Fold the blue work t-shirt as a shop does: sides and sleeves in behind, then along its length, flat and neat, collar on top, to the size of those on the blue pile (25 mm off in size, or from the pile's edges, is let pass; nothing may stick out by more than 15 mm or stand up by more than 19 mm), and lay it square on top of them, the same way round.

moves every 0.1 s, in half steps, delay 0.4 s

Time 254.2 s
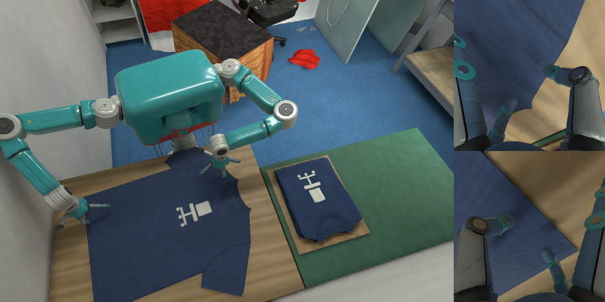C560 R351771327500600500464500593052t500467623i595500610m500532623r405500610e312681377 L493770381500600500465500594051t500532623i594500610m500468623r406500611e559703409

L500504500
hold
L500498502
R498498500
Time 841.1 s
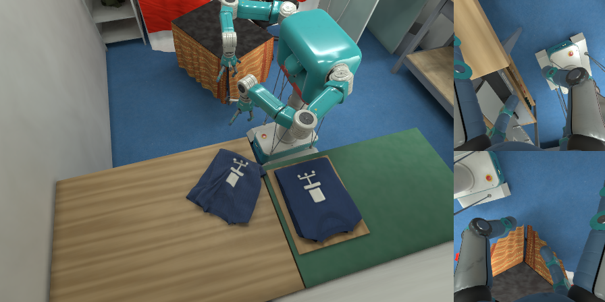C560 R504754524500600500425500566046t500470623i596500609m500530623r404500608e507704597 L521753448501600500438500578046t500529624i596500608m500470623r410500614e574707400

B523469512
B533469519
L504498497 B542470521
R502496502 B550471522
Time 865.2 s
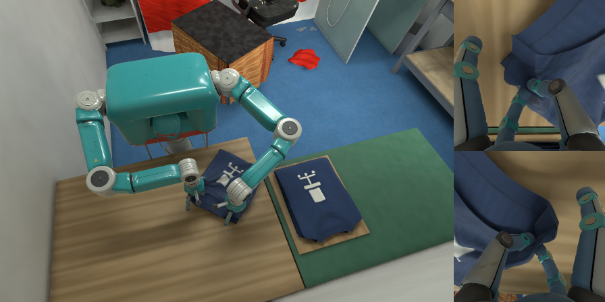C560 R468761348506600497412507547000t500499620i575500622m500513620r424500621e393704337 L508762332492600504410492542000t500506622i575500622m500495625r425500622e557701386

R486498504 L487496506
R492496503 L493498505
R496496503
hold
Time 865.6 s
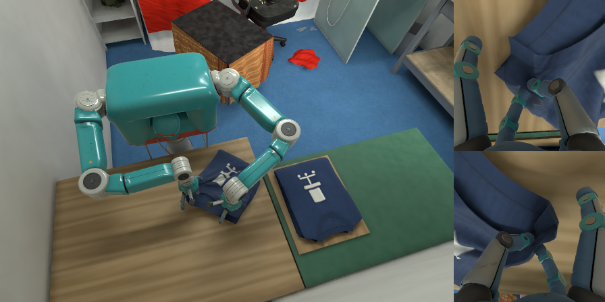C560 R464761349509599495413511548000t500499620i575500622m500513620r424500621e388705336 L503761334490599505412489545000t500506622i575500622m500495625r425500622e556702385

hold
hold
hold
R500498502 L498498500
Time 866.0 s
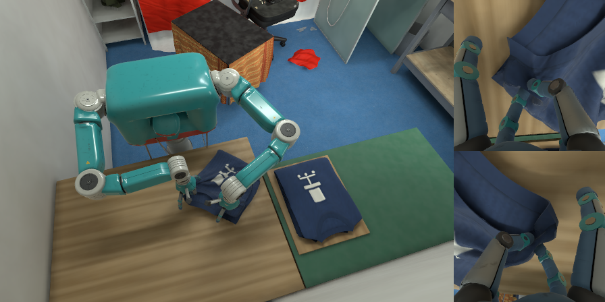C560 R462761349511599494413512549000t500499620i575500622m500513620r424500621e385705335 L501761334489599505412488546000t500506622i575500622m500495625r425500622e556702384

R498500500500500498500 L496498499502500500500
R498502500 L493500497502502502500
R496506499498500498500 L491502495
R496508499497500496500 L489506496500500502500
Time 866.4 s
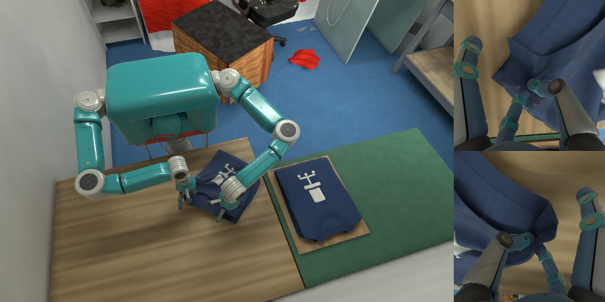C560 R462761349511599494413512549000t500499620i575500622m500513620r424500621e385705335 L501761334489599505412488546000t500506622i575500622m500495625r425500622e556702384

R495508497497500494500 L489508494501500504500
R495510497497500494500 L489508494503502504500
R495510497497500496500 L489508494
R495510497 L487508494502500502500
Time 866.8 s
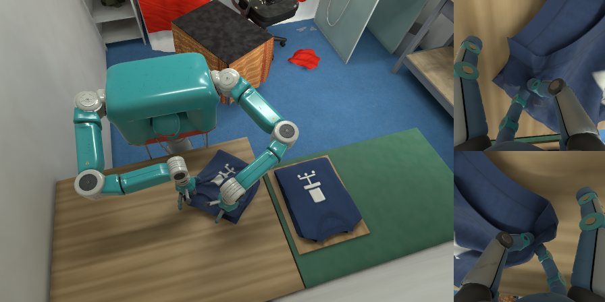C560 R461762349512599494414513548000t500499620i575500622m500513620r424500621e385706335 L500762333488599507413486547000t500506622i575500622m500495625r425500622e555703383

R496510499498500498500 L489510496501500504500
R495512497 L490512498501502504500
R495512497500500498500 L490510498
R495512497500500498500 L489512496
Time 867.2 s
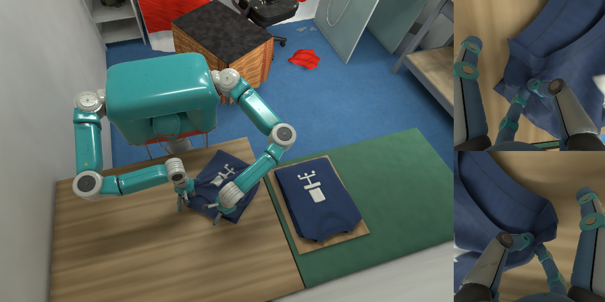C560 R460765348515599492414517548000t500499620i575500622m500513620r424500621e382707335 L497764332486599508413484547000t500506622i575500622m500495625r425500622e552705382

R498510498 L490512498500500502500
R498510498498500498500 L491512497
R498510498 L492512499500500502500
R498508498500500498500 L492512499
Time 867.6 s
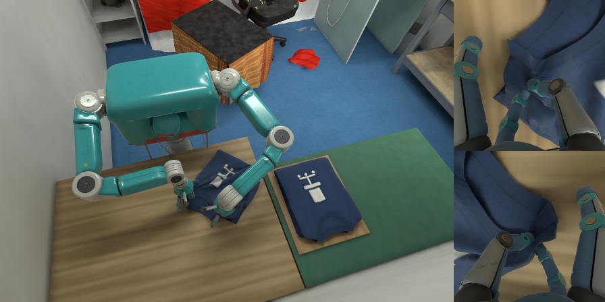C560 R460768347516598491414518548000t500499620i575500622m500513620r424500621e381709335 L495767331484598509414481548000t500506622i575500622m500495625r425500622e550707380

R498506498500500498500 L496510501
R498504500 L498506500500500502500
R500502502 L498502500
hold
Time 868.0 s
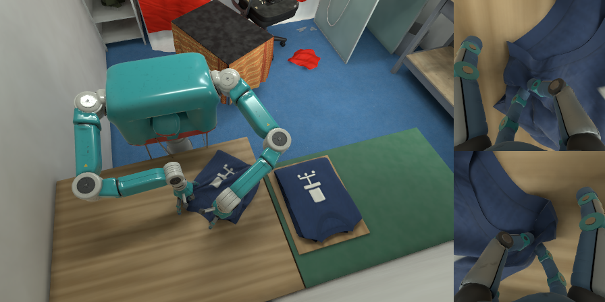C560 R459771346517598490414520548000t500499620i575500622m500513620r424500621e380711335 L493771330482598510414480548000t500506622i575500622m500495625r425500622e548709380

hold
hold
hold
hold
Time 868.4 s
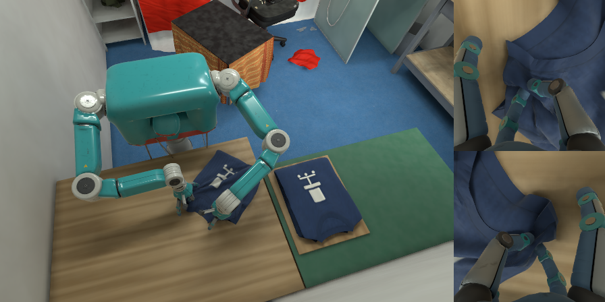C560 R459772346518598490415521548000t500499620i575500622m500513620r424500621e379712335 L492773330481598510415479547000t500506622i575500622m500495625r425500622e547710379

hold
hold
hold
hold
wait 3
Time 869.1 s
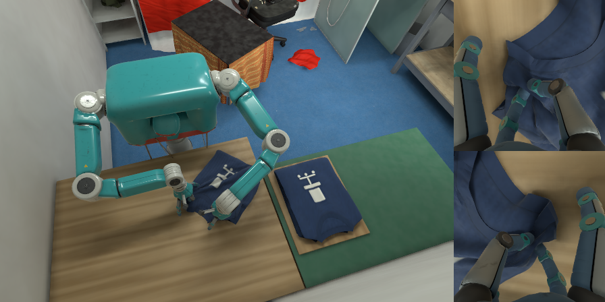C560 R459772346518598490415521548000t500499620i575500622m500513620r424500621e379712335 L492773330481598510415479547000t500506622i575500622m500495625r425500622e547710379

hold
hold
hold
hold
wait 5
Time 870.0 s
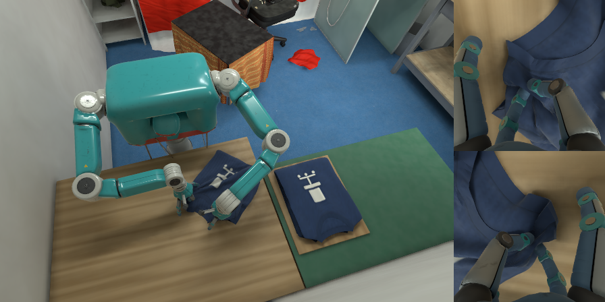C560 R459772346518598490415521548000t500499620i575500622m500513620r424500621e379712335 L492773330481598510415479547000t500506622i575500622m500495625r425500622e547710379

hold
hold
hold
hold
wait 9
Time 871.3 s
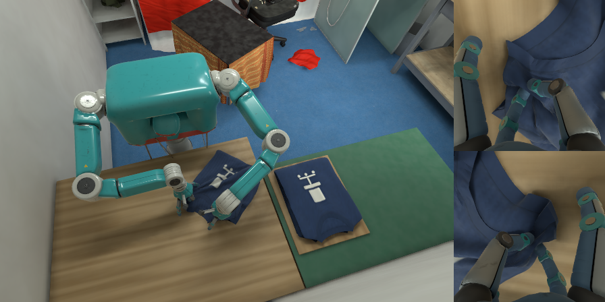C560 R459772346518598490415521548000t500499620i575500622m500513620r424500621e379712335 L492773330481598510415479547000t500506622i575500622m500495625r425500622e547710379

hold
hold
hold
hold
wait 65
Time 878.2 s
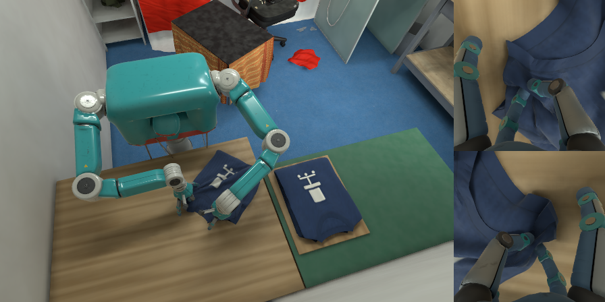C560 R459772346518598490415521548000t500499620i575500622m500513620r424500621e379712335 L492773330481598510415479547000t500506622i575500622m500495625r425500622e547710379

R500494502 L500494502
R502492502 L500490500
R505486503 L502482498
R507482505 L502478498
R507482507 L503478495500502498500
R507484507 L503480493
R507486505 L503482493
R507488503 L505486493
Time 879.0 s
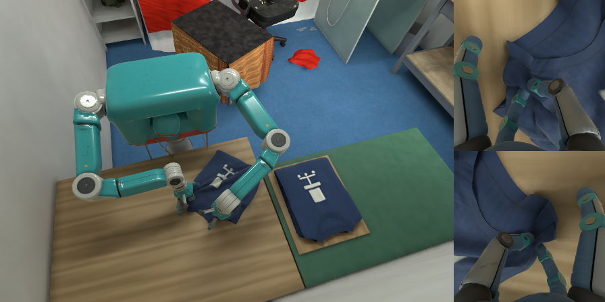C560 R460771346518598490415521548000t500499620i575500622m500513620r424500621e380711335 L492771329481598510415479547000t500506622i575500622m500495625r425500622e548709379

R505492503 L505492491
R503496504 L502498490
R502500502 L500502490
R502504500 L500504488
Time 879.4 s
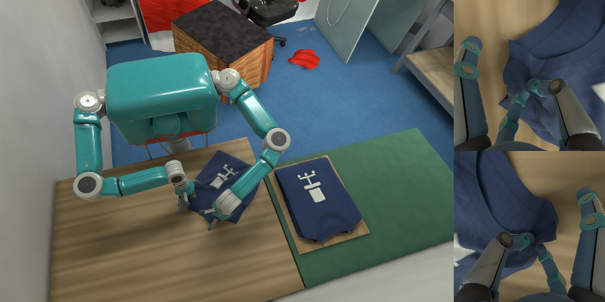C560 R461768347518598490415521548000t500499620i575500622m500513620r424500621e381710335 L493767328482598510415479548000t500506622i575500622m500495625r425500622e547707379

R502508500 L498508488
R502510498 L496510488
R502508498 L499508492
L499504496
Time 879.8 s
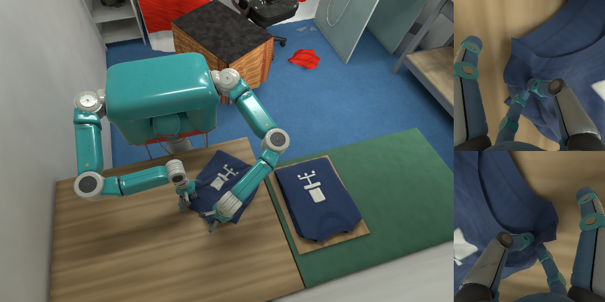C560 R462768347518598490415521548000t500499620i575500622m500513620r424500621e382709335 L494767325482598511415479548000t500506622i575500622m500495625r425500622e546707378

R500500500
hold
hold
hold
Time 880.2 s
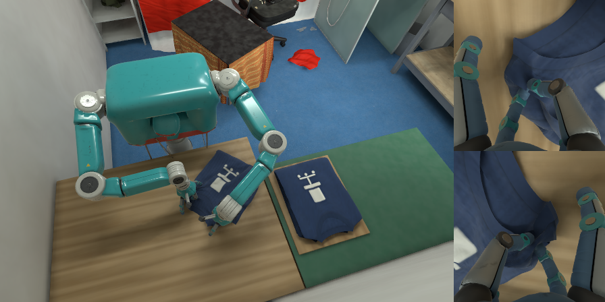C560 R463770346518598490415520548000t500499620i575500622m500513620r424500621e383711336 L494769323482598511415479548000t500506622i575500622m500495625r425500622e544708376

hold
L500500500500500502500
L500504500
L500508500503500504500
L502510500503500508500
L504510499503500508500
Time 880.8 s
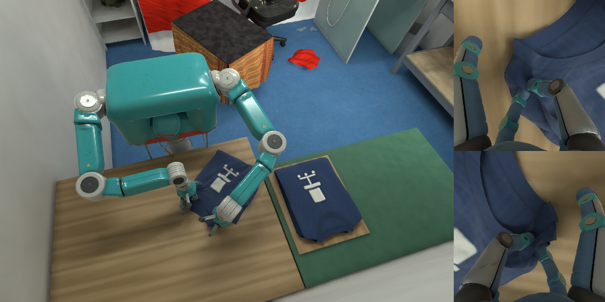C560 R463770346518598490415520548000t500499620i575500622m500513620r424500621e383711336 L494770322482598511415479548000t500506622i575500622m500495625r425500622e543708376

L502510502503498506500
L500508502503498506500
L500504500
L502500500500500502500
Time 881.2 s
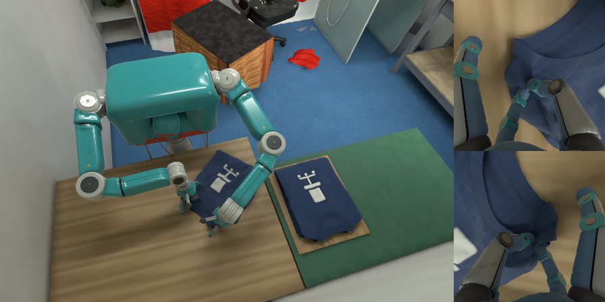C560 R463770346518598490415521548000t500499620i575500622m500513620r424500621e383711336 L494772322479597512416475548000t500506622i575500622m500495625r425500622e543710376

hold
hold
hold
hold
